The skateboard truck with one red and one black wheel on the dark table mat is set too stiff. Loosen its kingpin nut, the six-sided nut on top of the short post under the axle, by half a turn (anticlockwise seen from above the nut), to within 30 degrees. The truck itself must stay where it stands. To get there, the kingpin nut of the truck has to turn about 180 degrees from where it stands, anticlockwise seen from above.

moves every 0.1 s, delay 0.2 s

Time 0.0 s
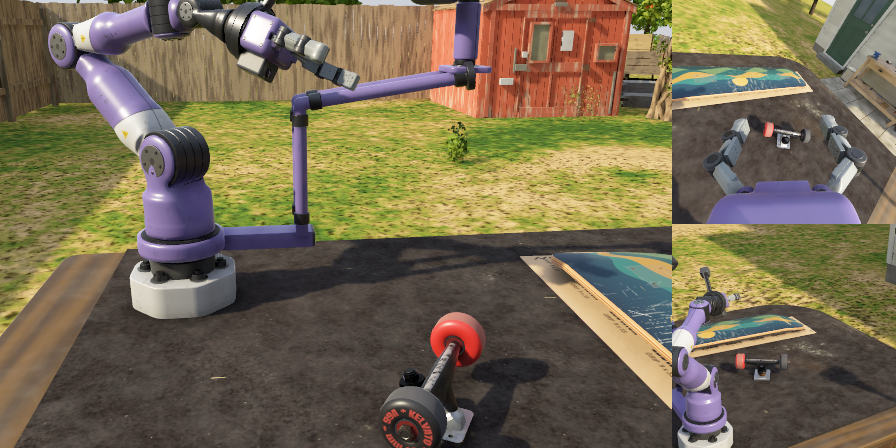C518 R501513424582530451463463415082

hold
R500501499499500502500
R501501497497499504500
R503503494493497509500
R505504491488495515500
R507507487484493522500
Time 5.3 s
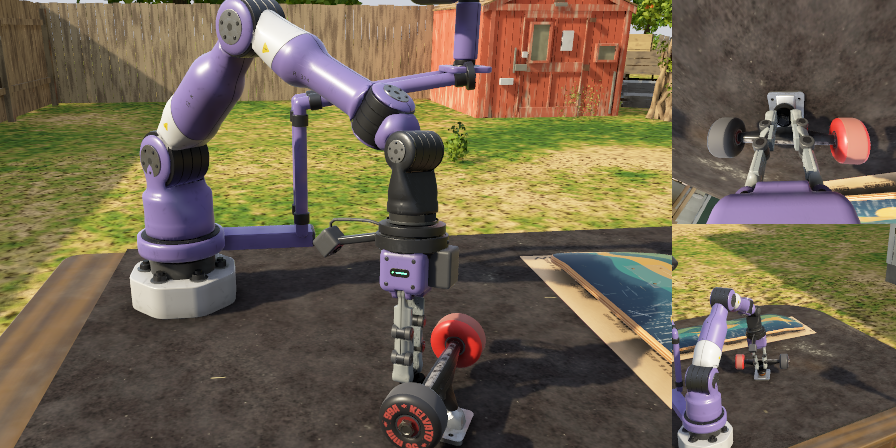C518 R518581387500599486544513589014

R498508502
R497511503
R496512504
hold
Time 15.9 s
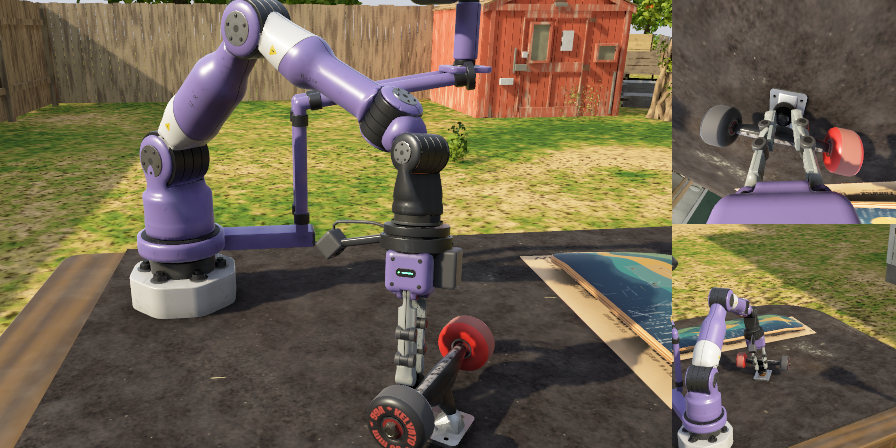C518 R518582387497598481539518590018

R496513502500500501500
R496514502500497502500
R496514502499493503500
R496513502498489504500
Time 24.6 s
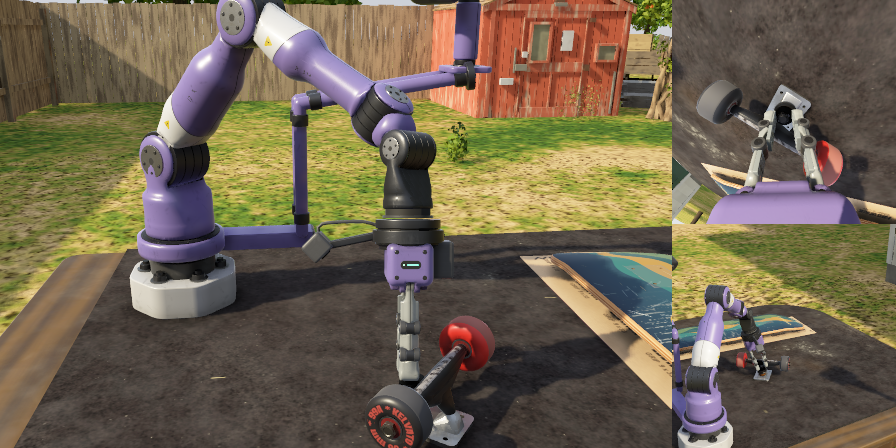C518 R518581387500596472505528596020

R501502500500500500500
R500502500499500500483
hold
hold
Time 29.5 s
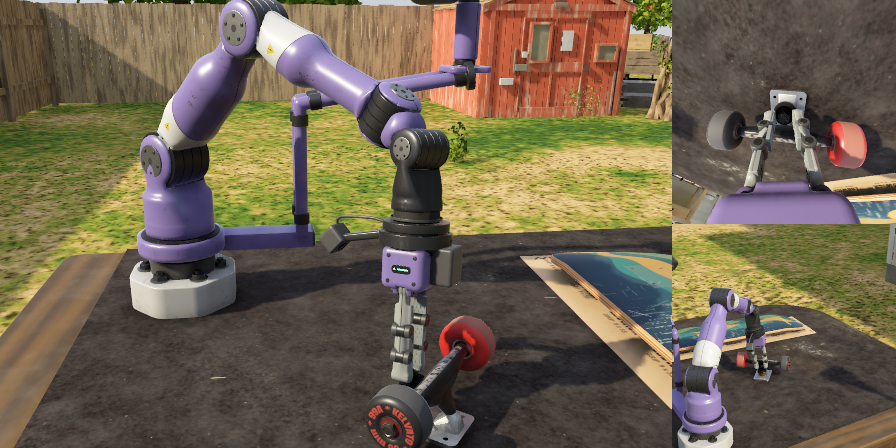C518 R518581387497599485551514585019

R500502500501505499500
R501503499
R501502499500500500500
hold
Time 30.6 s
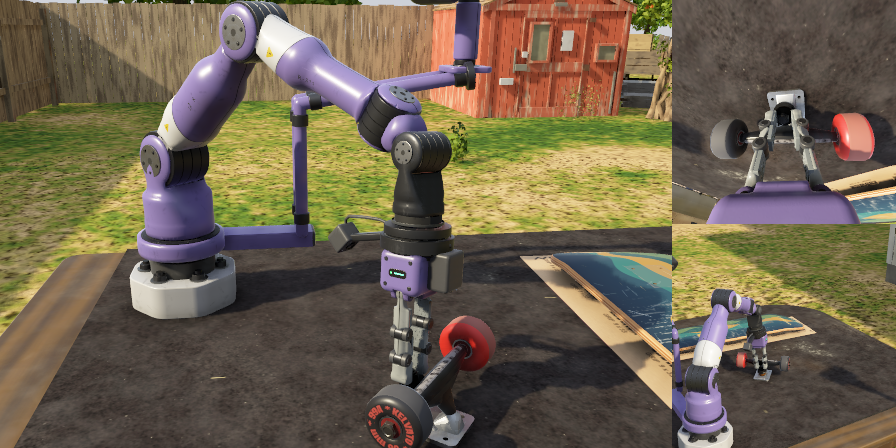C518 R518581387498599488562511578018

hold
R499506501
R498509503
R497512504
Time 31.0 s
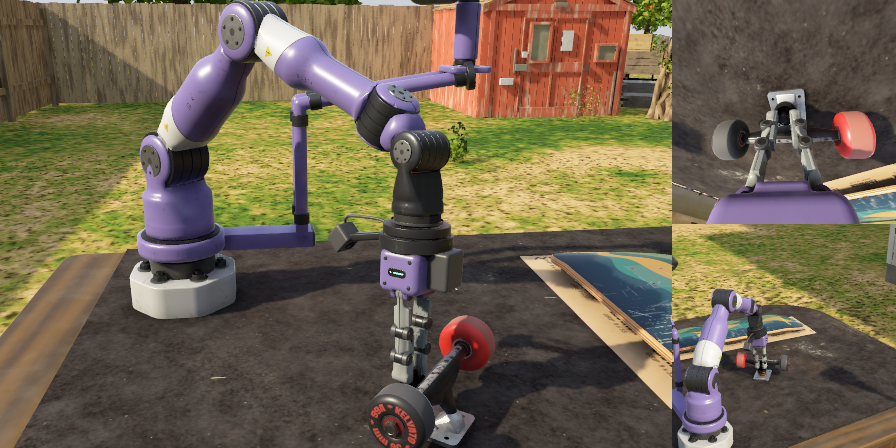C518 R518581387498599488562510578014

R496514504
R496515504
hold
hold
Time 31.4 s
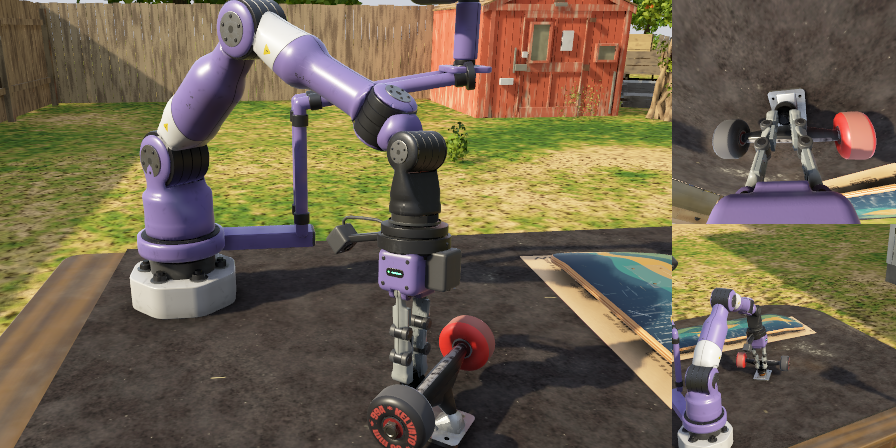C518 R518581387499599486562511577014

hold
R496515504502497503500
R496515504500489505500
R496515504497480506500
R496515503496474507500
R495515503495473508500
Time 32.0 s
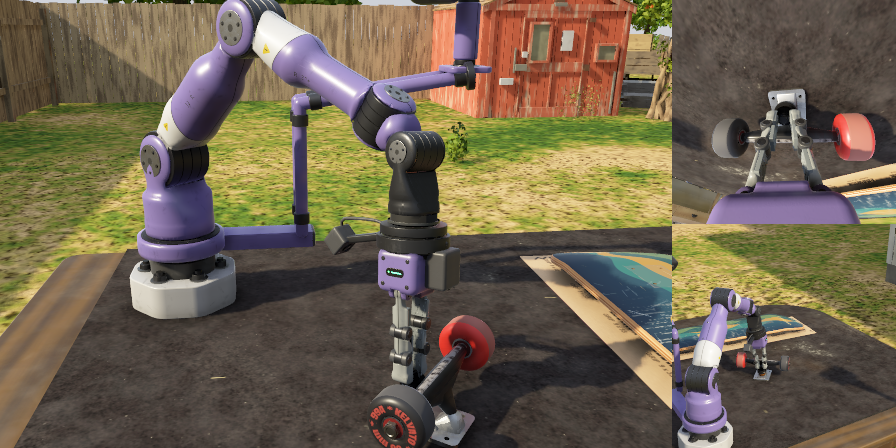C518 R518581387500599485558512580014

R495515503495473508500
R495515503495474508500
R495515502495474508500
R495515502496476508500
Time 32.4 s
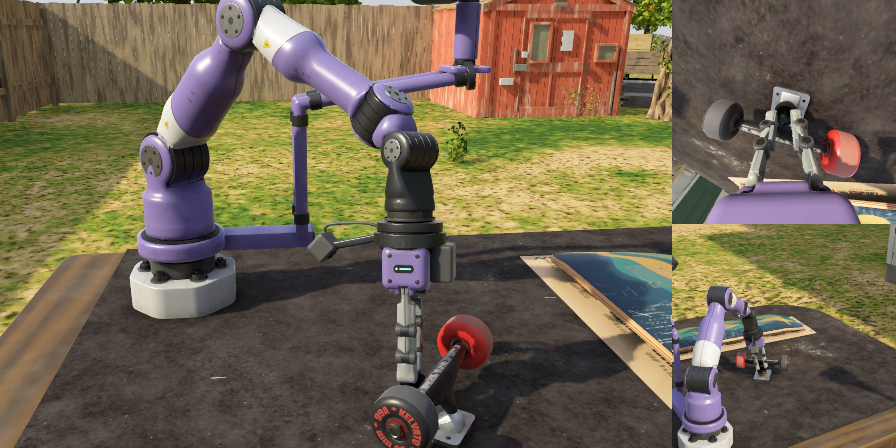C518 R518581387502597475525523594016

R494515502498485507500
R494515502500494505500
hold
hold
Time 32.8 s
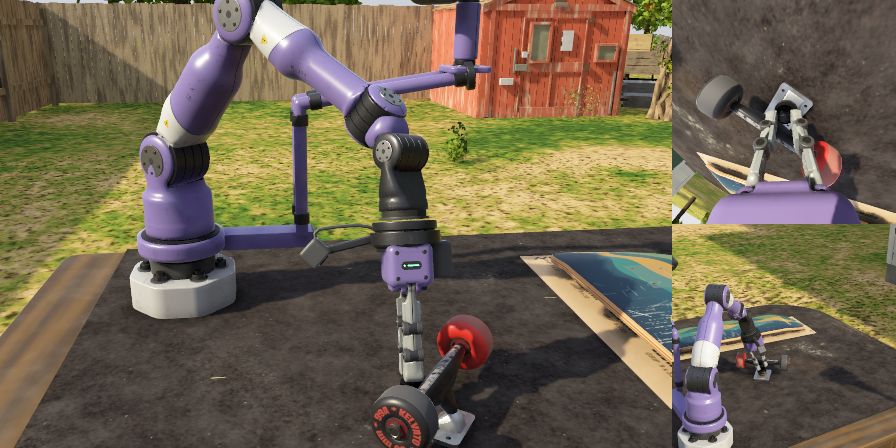C518 R518581387505595469495532595016

R496512501503503503500
R498509501505506502500
R499506501504506501500
R500504501502503501510
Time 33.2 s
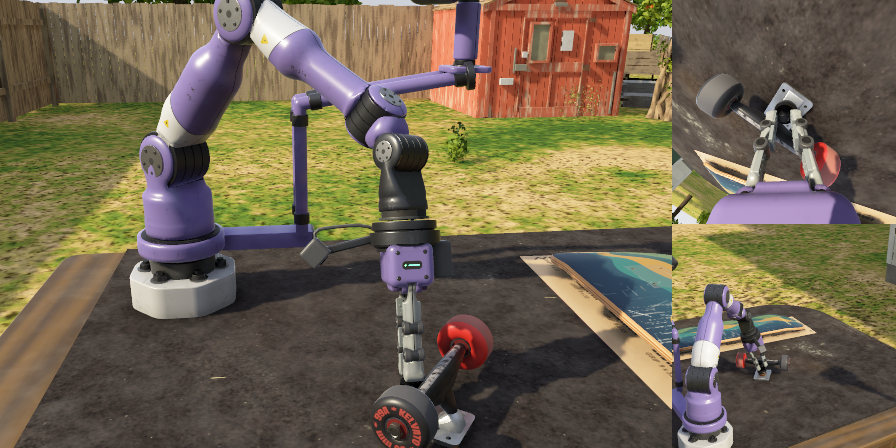C518 R518581387504595469494532595016

R500503501502501500504
hold
hold
R500502500501501500500
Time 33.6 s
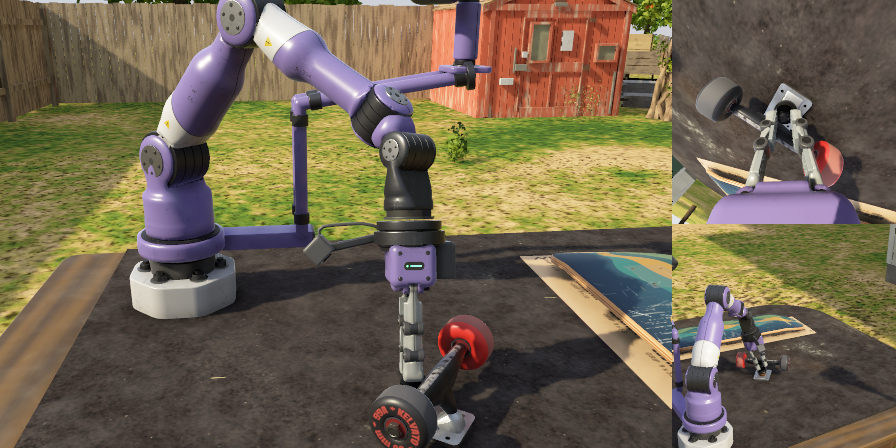C518 R518581387502596471499529596016

R499498499501504500500
R498496499502509499500
R499497500503513498500
R500499500504515498500
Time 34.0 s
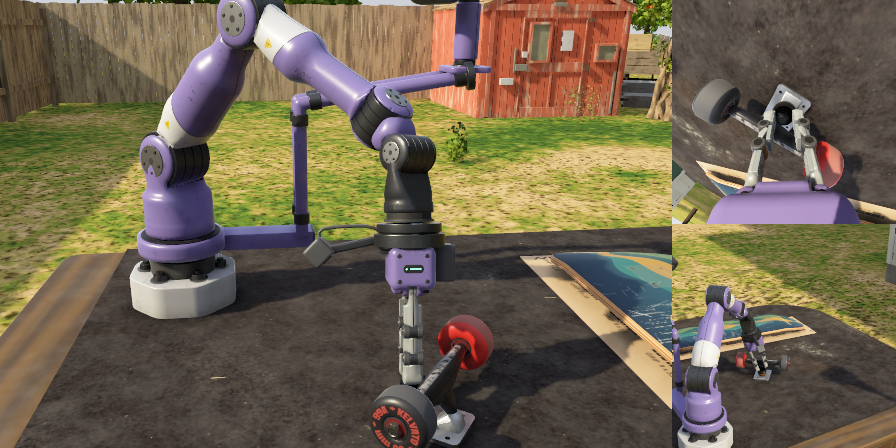C518 R518582387501596473501527596020

R500500500504516498500
R500499500504516498500
R500499500504516498500
R500500500504517498497
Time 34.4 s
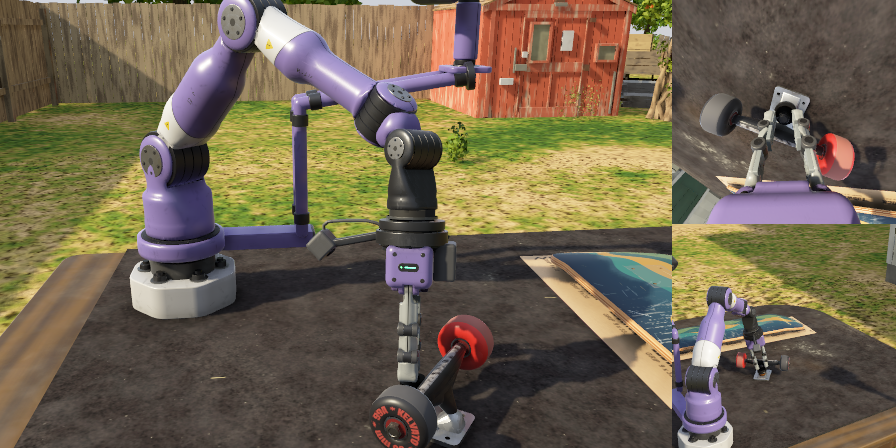C518 R518581387499598478523522595020

R501501500504517497500
R501500499504516497500
R500500500504513498500
R500500500503510499500
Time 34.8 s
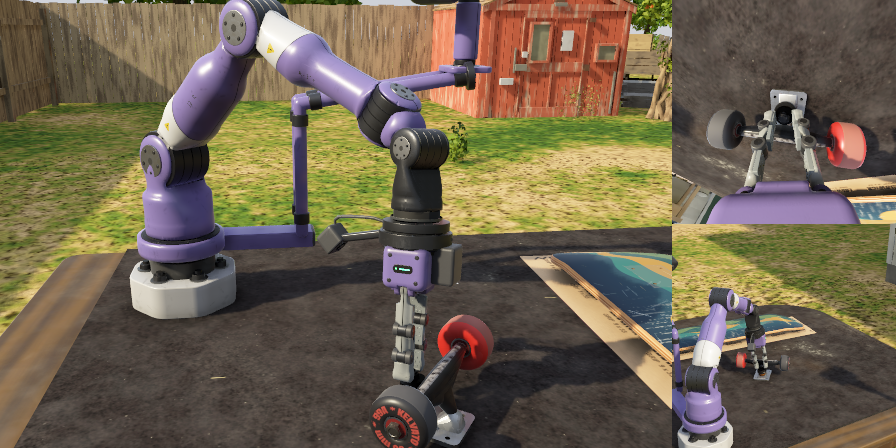C518 R518581387498599484547515587018

R501502500501506499500
R501503499
hold
hold
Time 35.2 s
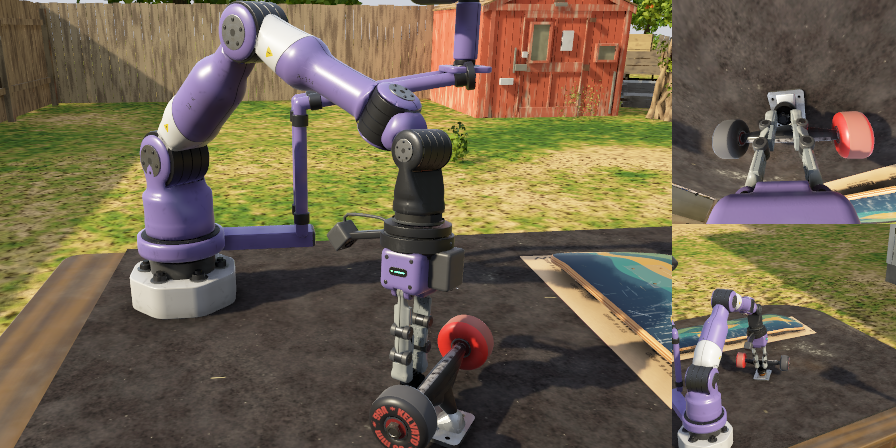C518 R518581387498599489561510579017

R500502500500500500492
R500502500500500500483
hold
hold
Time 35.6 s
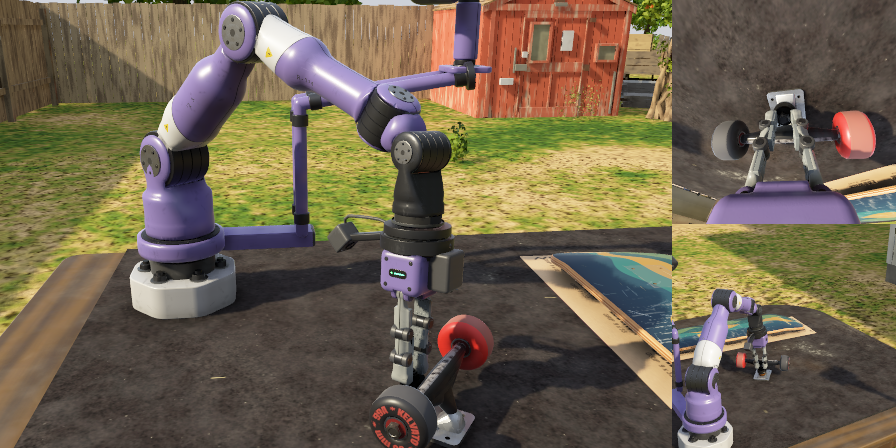C518 R518581387498599489561510579017

hold
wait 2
R499505501
R498509502
R497512503
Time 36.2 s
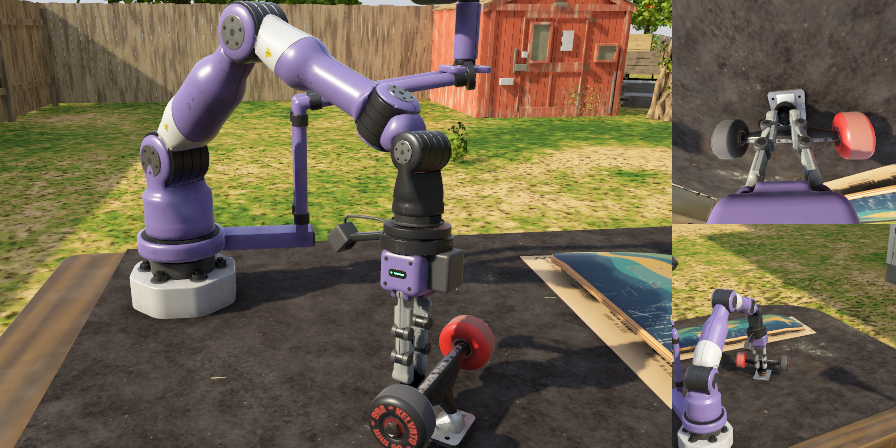C518 R518581387498599489561510579014

R496514503501500501500
R496515503
hold
hold
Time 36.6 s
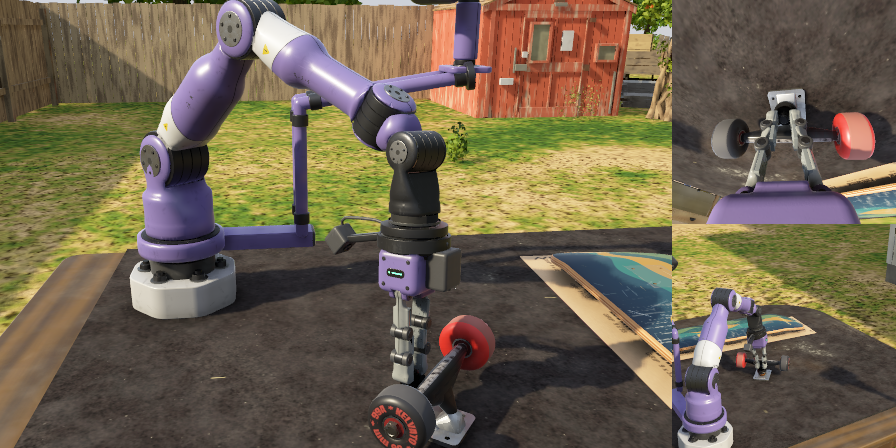C518 R518581387500599487560510579014

R497515504499490505500
R497515504495480507500
R497515504494474507500
R497515504495473508500
R496515504495473509500
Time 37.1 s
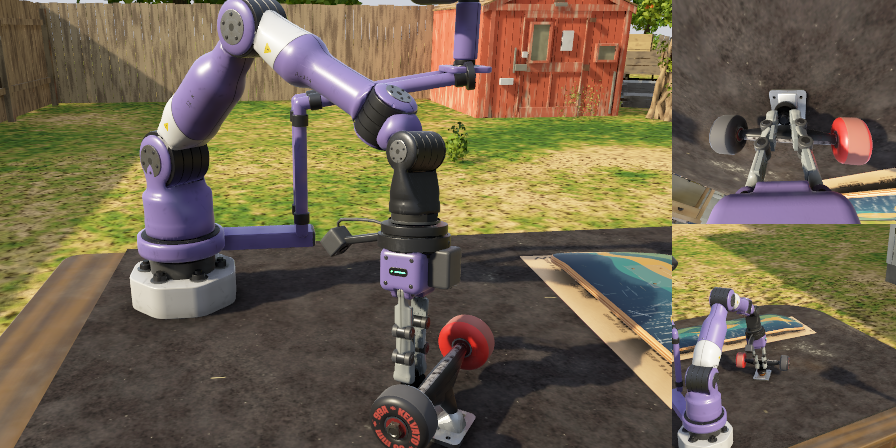C518 R518581387500598482550516585015

R495515504496474508500
R495516504498483506500
hold
R495515504502497504500
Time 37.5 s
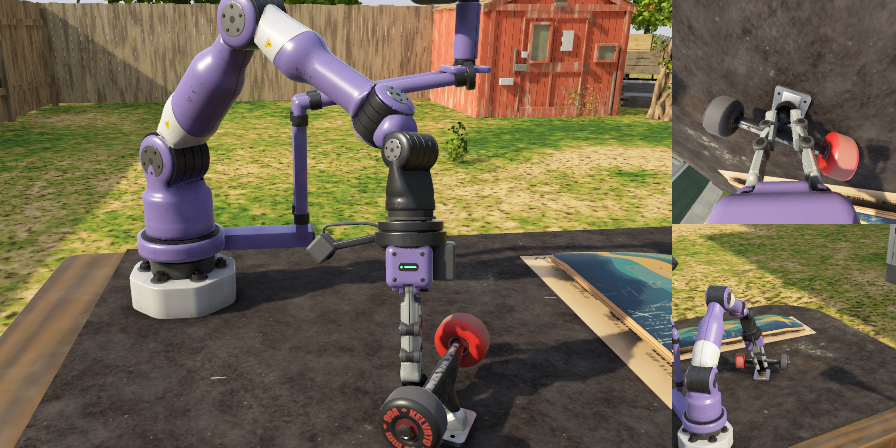C518 R518581387502596472515527595016

hold
hold
R497512502505502502500
R498509501507505501500
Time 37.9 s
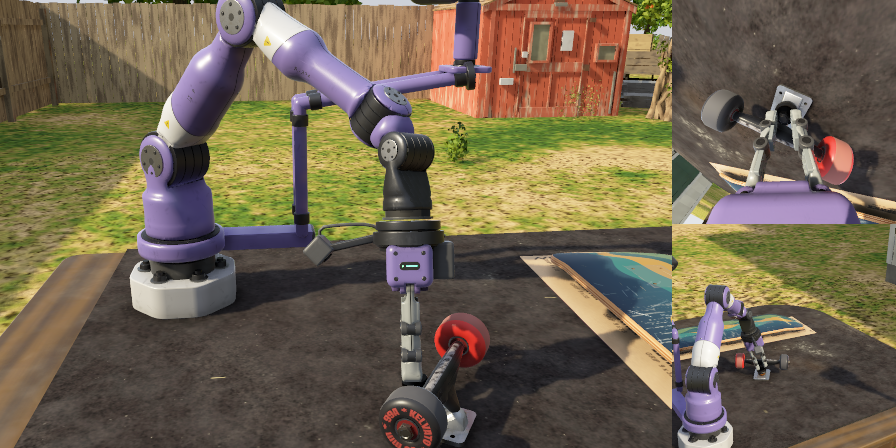C518 R518581387503596471510529595016

R499507501506504501500
R499504501504502501510
R499504501502500501504
hold
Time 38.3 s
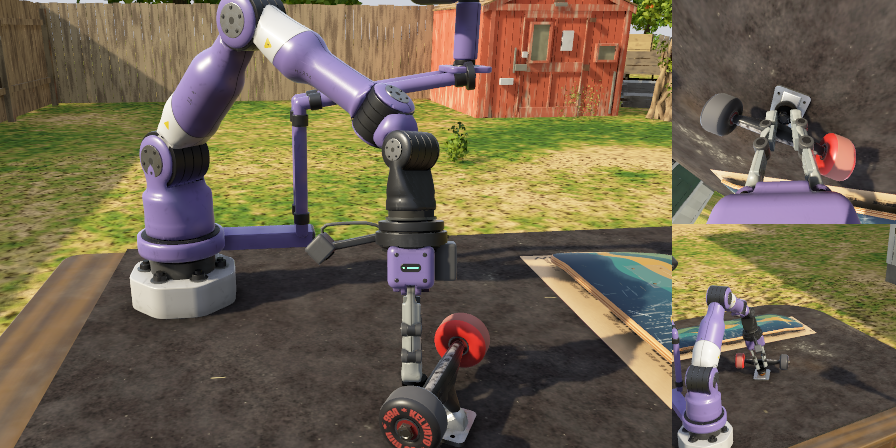C518 R519581387501597476514524596016

hold
hold
hold
hold
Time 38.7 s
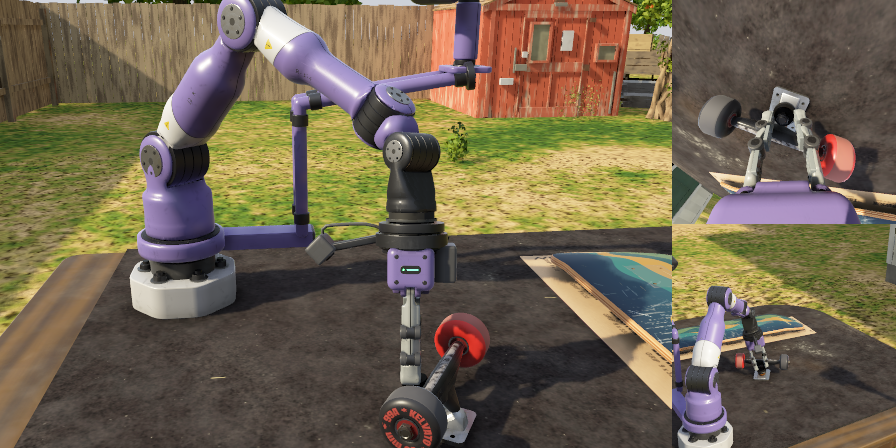C518 R518582387501597477514523596026

hold
R500499500500501500500
R500497500501504499500
R500495500502508499500
R500497500503512499500
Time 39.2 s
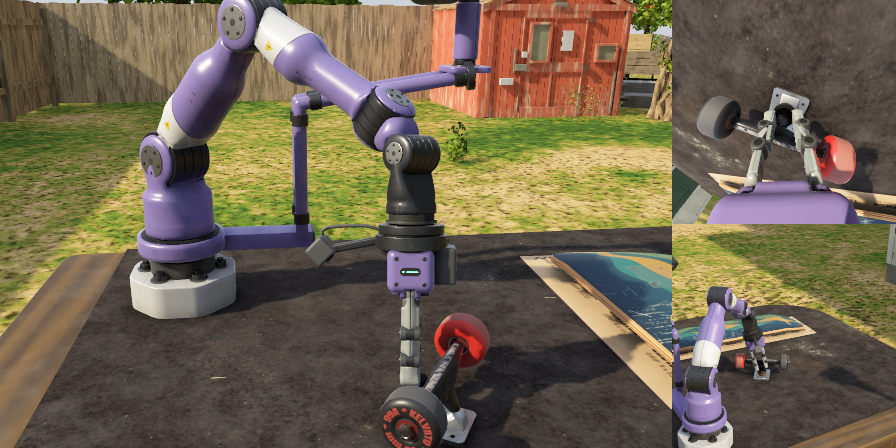C518 R518582387501597477515523596020

R500499499504514498497
R500500499504515498500
R500500500504515498500
R501500500504513498500
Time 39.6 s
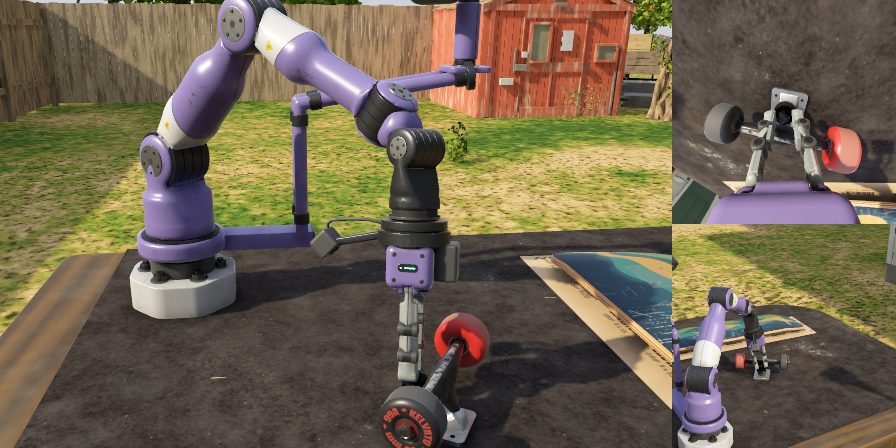C518 R518581387499598481531518593020

R500500500503510499500
R500502500
R501503499500502500500
R501502499
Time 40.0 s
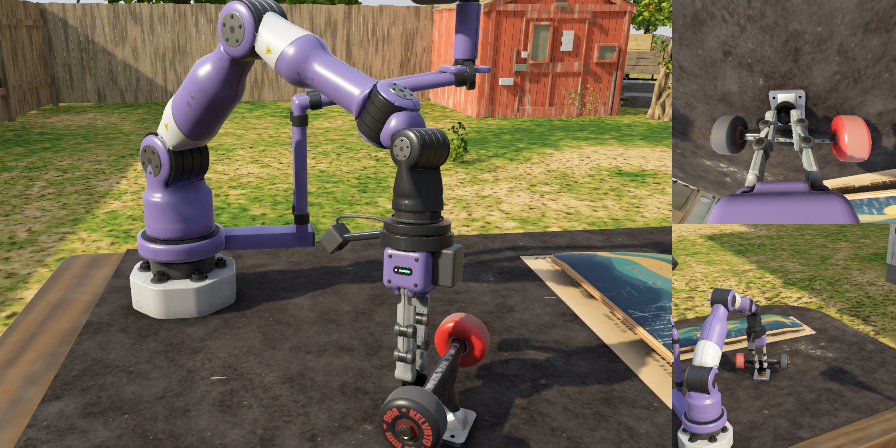C518 R518581387498599487549512586017

hold
hold
R500502500500499500483
hold
hold
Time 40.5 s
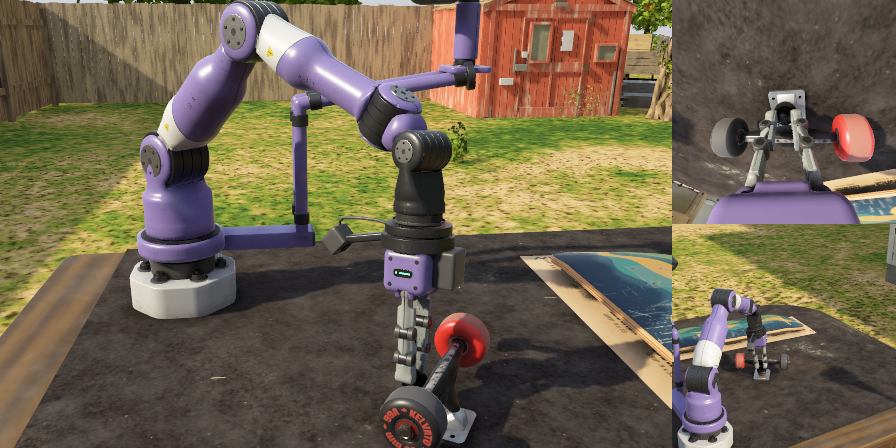C518 R519581387498599487551512585017

hold
hold
hold
R499504500
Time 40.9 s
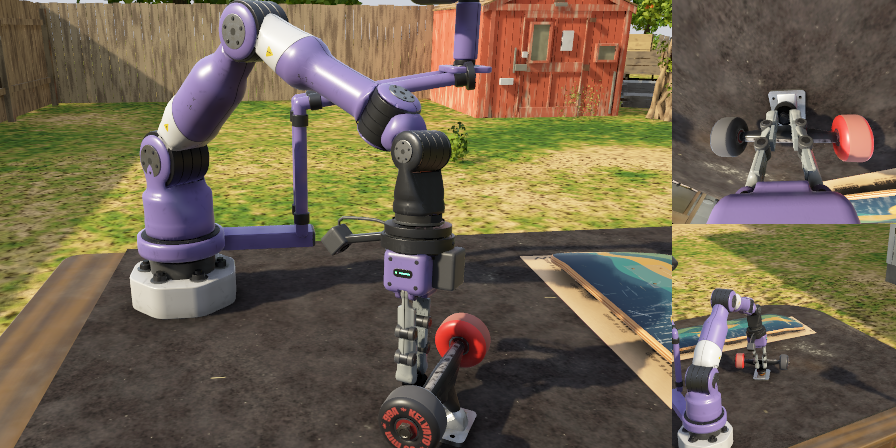C518 R519581387499599487550512586014

R498507501
R497511502
R496514503
R496515503
hold
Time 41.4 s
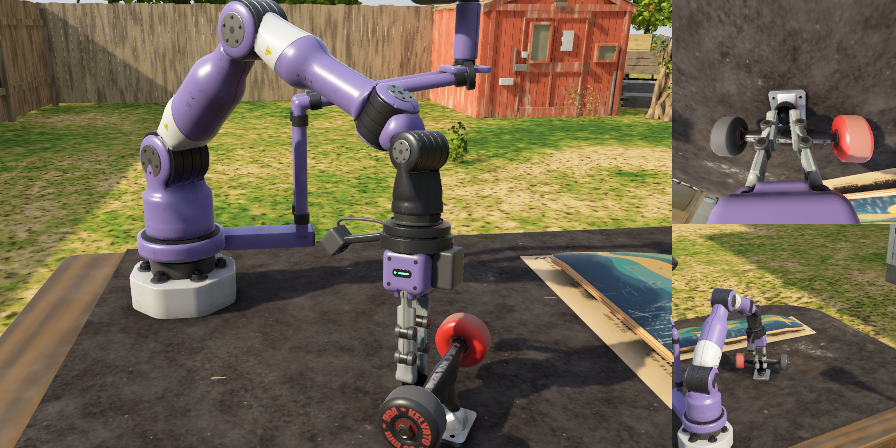C518 R519581387500599486550512586014

hold
R496516503499490504500
R496516503496480505500
R496516503495475506500
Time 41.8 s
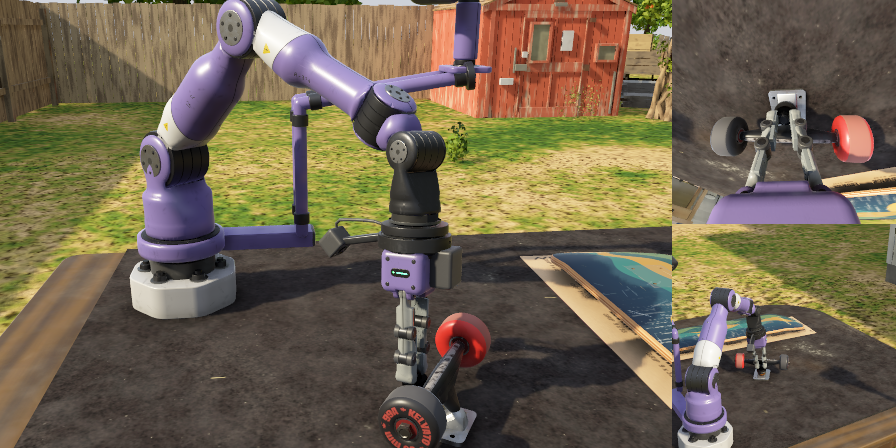C518 R519581387501599485549513586014

R496516503496475506500
R496516503498483506500
hold
hold
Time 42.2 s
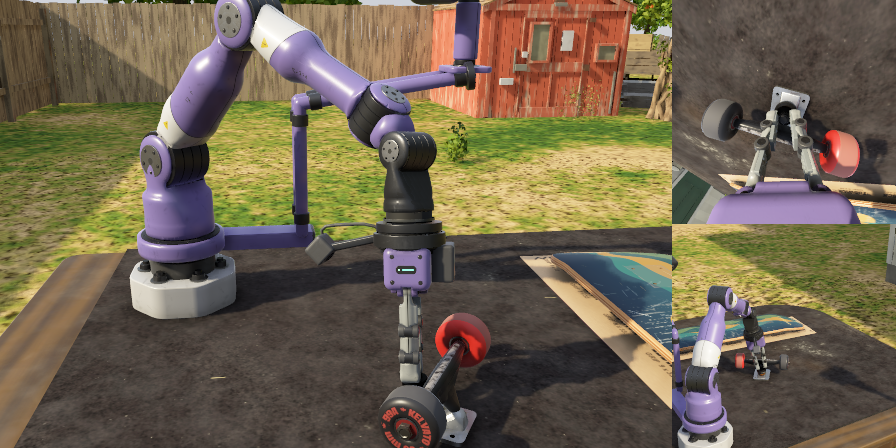C518 R518581387503597477520522596014

R497513502502502503500
R498509502503505502500
R499506501
R500504501502501502510
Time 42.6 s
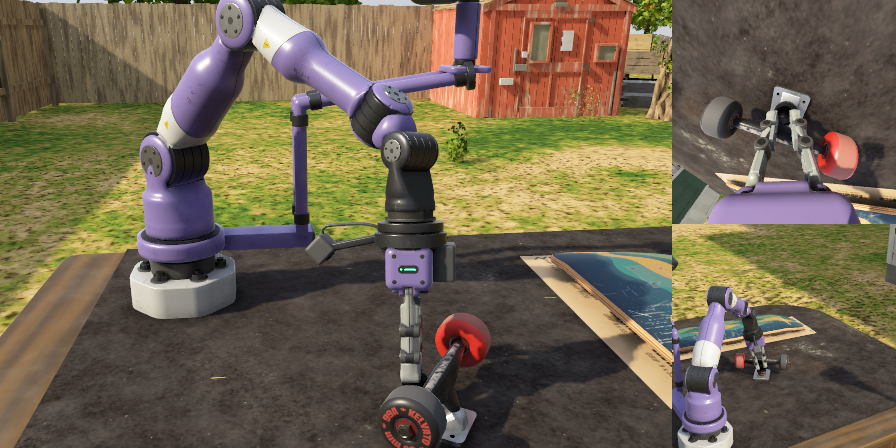C518 R518581387502597477520522595014

R500503501501500501506
hold
hold
hold
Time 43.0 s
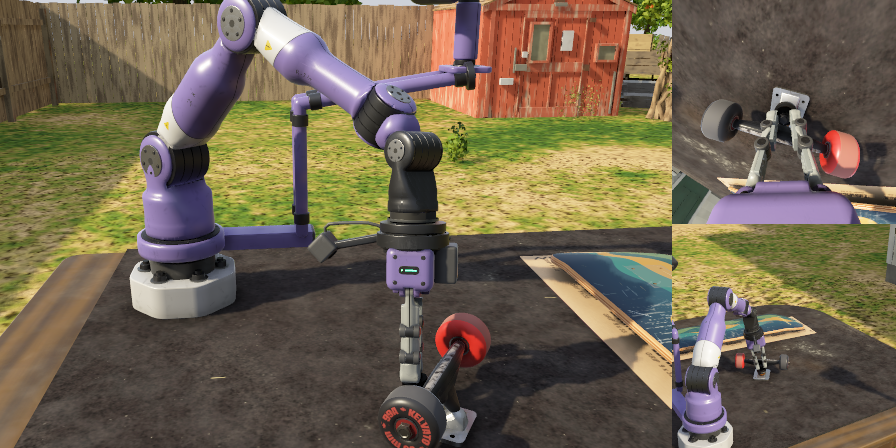C518 R518581387501598479522520595014

hold
R500501499500500501496
R500499499
R500497500
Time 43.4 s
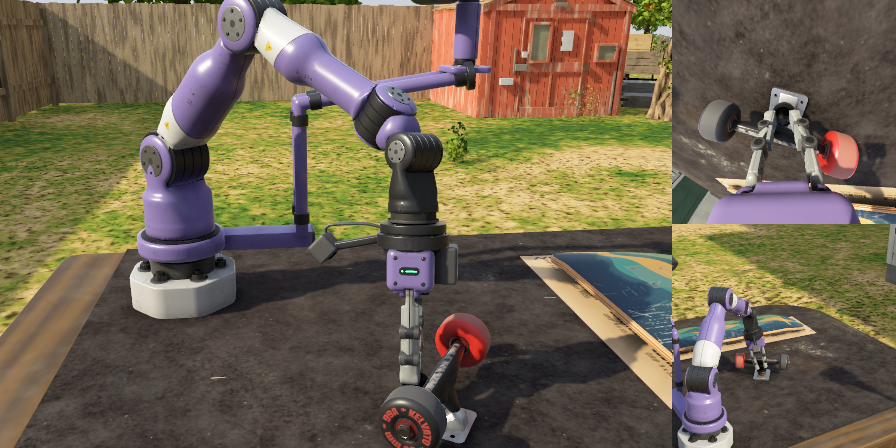C518 R519582387500598479522520595019

hold
hold
R501501500
R501503499500500500483
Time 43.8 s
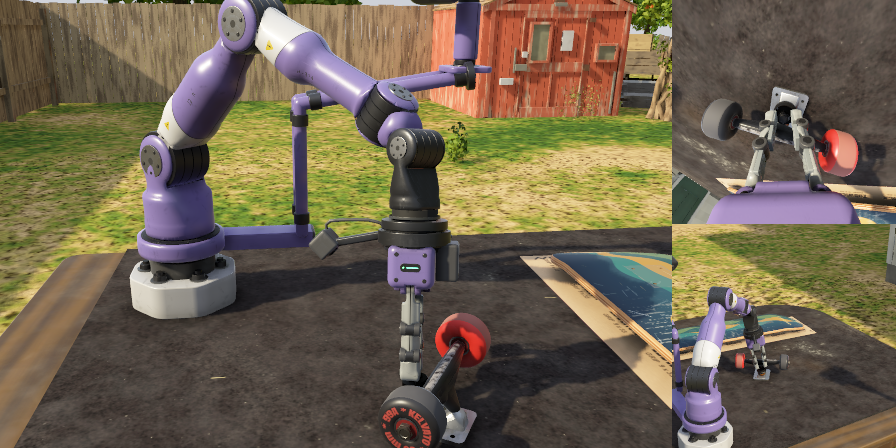C518 R518581387500598479522520595017

hold
R500501500
hold
hold
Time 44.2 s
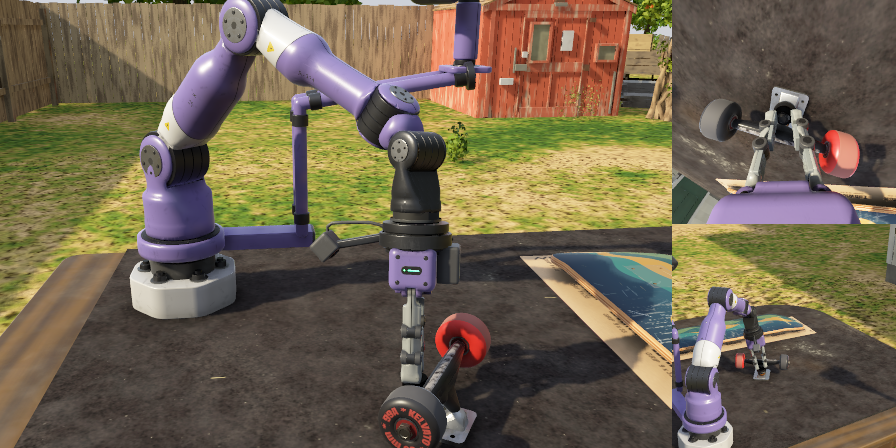C518 R519581387500598480522520595017

R500502500499500500500
hold
R499506500
R498509501
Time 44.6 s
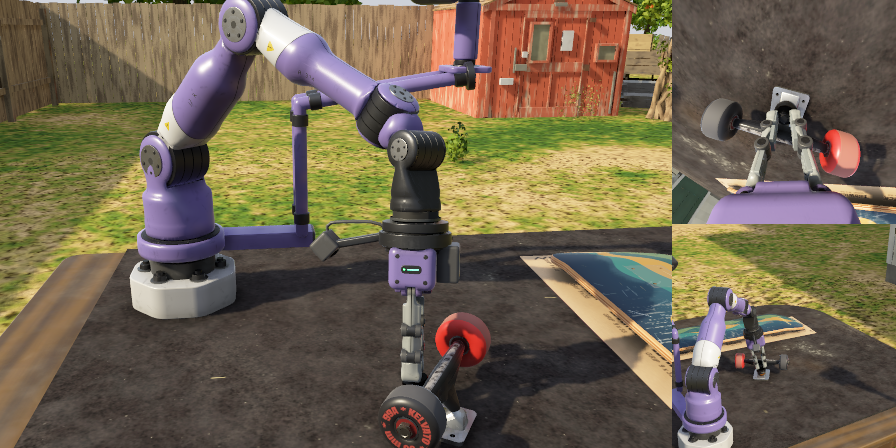C518 R519581387500598479522520595014

R497512502
R496515502
hold
R496515502
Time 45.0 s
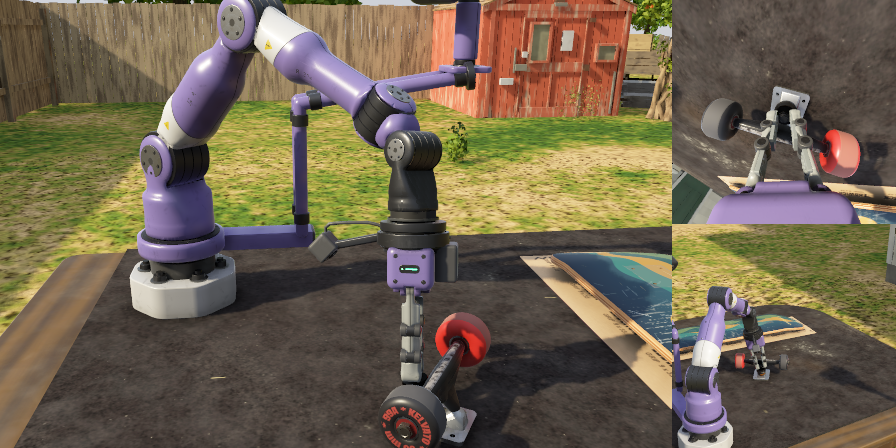C518 R519581387501597478522521595014

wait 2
R496516502499489504500
R496516503496478505500
R496516503494472506500
R496516502494471507500
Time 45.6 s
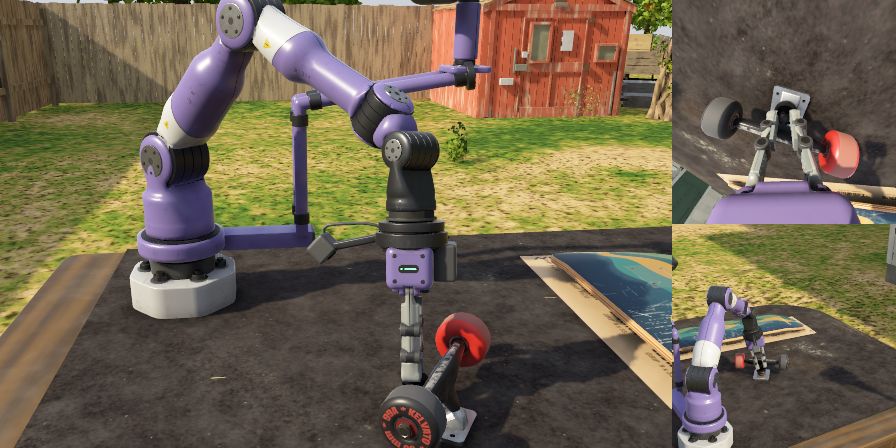C518 R519581387503597476517523596014

R496516502494471507500
R495516502494474507500
R495516502497483506500
hold
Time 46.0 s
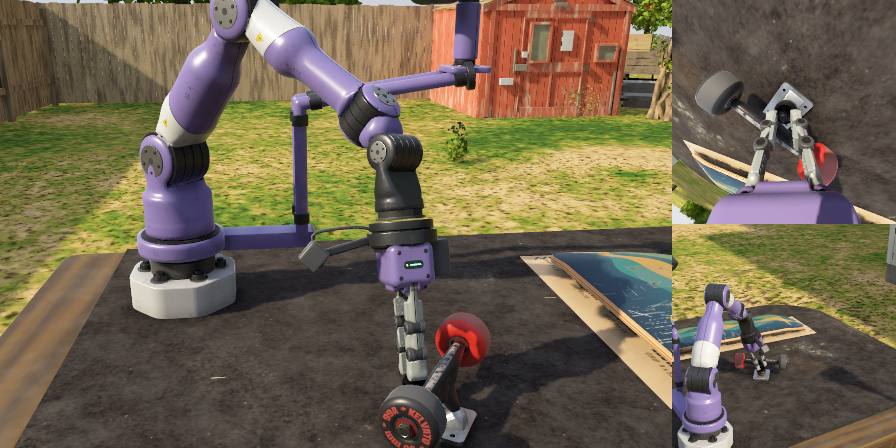C518 R519581387510594468478533592016

hold
R497512501502503503500
R498509502503506502500
R499506501503506502500
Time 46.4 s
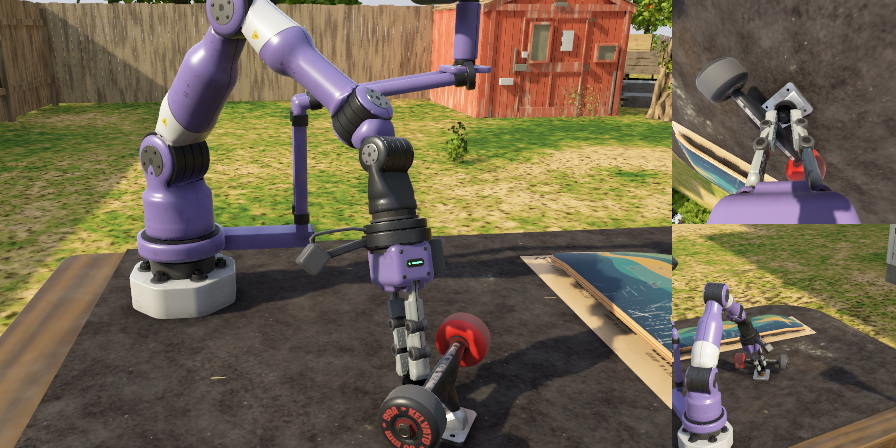C518 R519581388512593466464536586016

R500503501502503501510
R500503501501501501504
hold
hold
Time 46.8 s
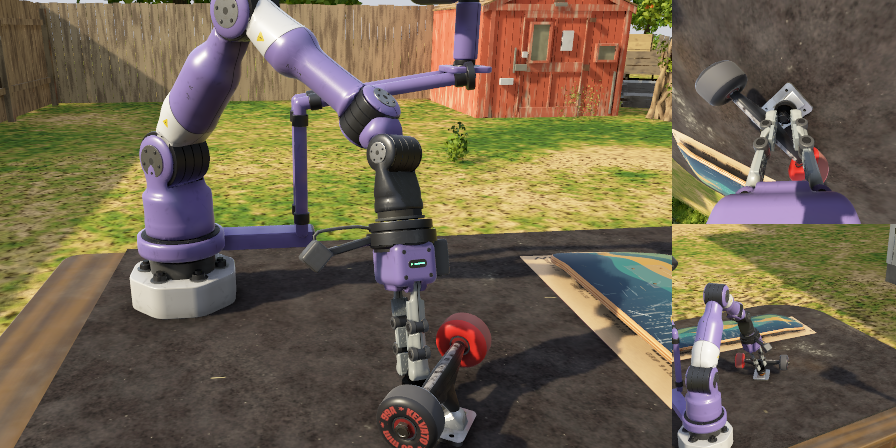C518 R519581388508594467469534589016

hold
hold
R500501500
R499499499501503499500
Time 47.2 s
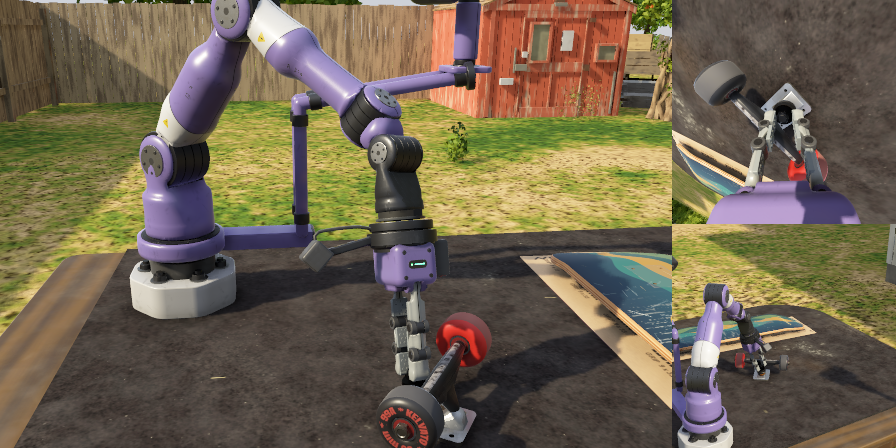C518 R519581388508594467470533589020

R499497499502508499500
R499497499503511499500
R500499500504513499500
R500500500504514498500
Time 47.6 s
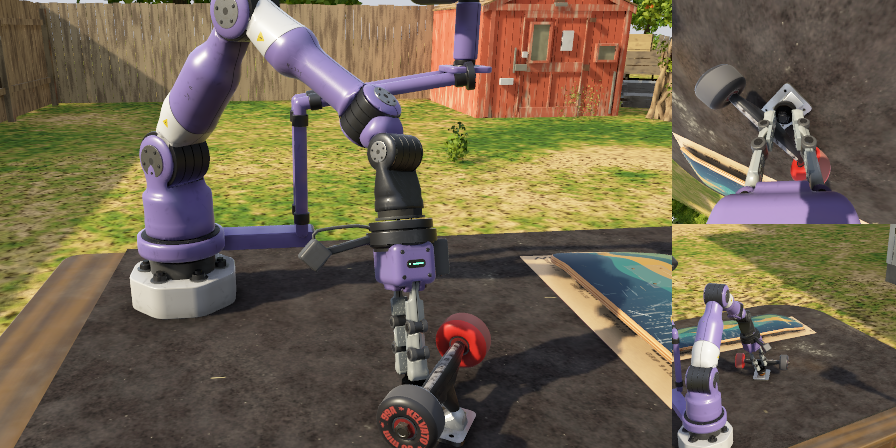C518 R518581388507595468475532591020

R500500500503514498500
R500500500503514498500
R501500500504515498497
R500500500504514498500
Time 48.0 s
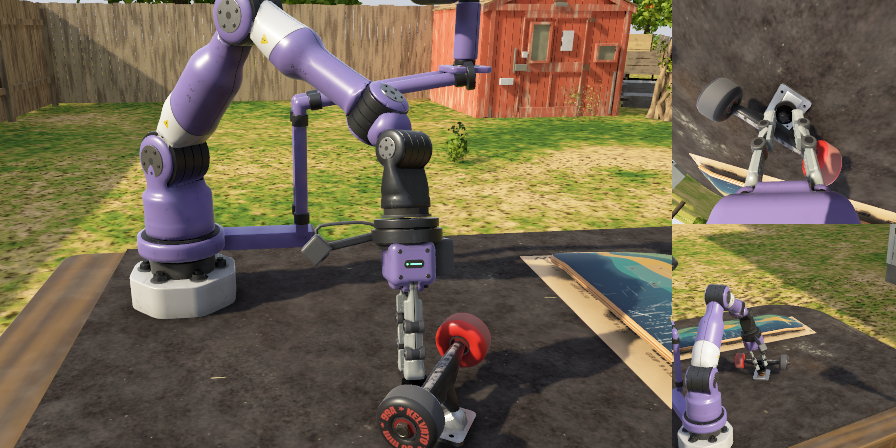C518 R518581388503596473495528596020

R500500500504513498500
R500500500503512499500
R500500500502509499500
R501502500501505499500
